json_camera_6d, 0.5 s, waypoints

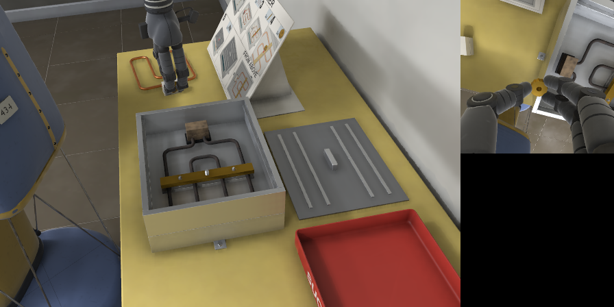R -139 -169 1102, 5 76 64, 42 57 -71, 17, tips 0 -20 176, 15 20 178, -15 19 178. Camera 1580, -5 -76 -65
{"arm": {"position": [-0.139, -0.169, 1.102], "rotation": [0.907, -0.305, 0.290, 0.418, 0.568, -0.709], "gripper": 0.017, "thumb": [0.000, -0.020, 0.176], "index": [0.015, 0.020, 0.178], "middle": [-0.015, 0.019, 0.178]}}

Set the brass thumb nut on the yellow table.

{"arm": {"position": [-0.166, -0.168, 1.208], "rotation": [0.979, -0.167, 0.121, 0.200, 0.633, -0.748], "gripper": 0.002, "thumb": [0.000, 0.001, 0.166], "index": [0.015, 0.002, 0.171], "middle": [-0.015, 0.002, 0.171]}}
